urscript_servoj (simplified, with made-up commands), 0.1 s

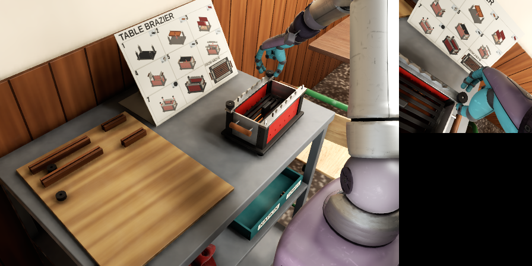R joints 43 39 -3 83 48 44 -85, 532 -340 129, 0 0 -100, 99 14 0, 33, tips 15 23 124, 23 71 125, 6 71 125, -10 40 64, -21 39 58. Torso joints 679. Base. Camera -28 526 738, 54 -53 -65, -71 -71 0
servoj([0.7580, 0.6844, -0.0598, 1.4570, 0.8375, 0.7652, -1.4879])
rq_move(167)
set_thumb([0.015, 0.023, 0.124])
set_index([0.023, 0.071, 0.125])
set_middle([0.006, 0.071, 0.125])
set_ring([-0.010, 0.040, 0.064])
set_little([-0.021, 0.039, 0.058])
set_torso([0.679])
set_base([0.000, 0.000, 0.0000])

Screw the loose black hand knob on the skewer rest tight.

servoj([0.8184, 0.7459, -0.0096, 1.3497, 0.7825, 0.9473, -1.6432])
set_thumb([0.015, 0.022, 0.124])
set_index([0.023, 0.072, 0.125])
set_ring([-0.010, 0.041, 0.066])
set_little([-0.021, 0.039, 0.059])
set_base([0.000, 0.000, 0.0002])
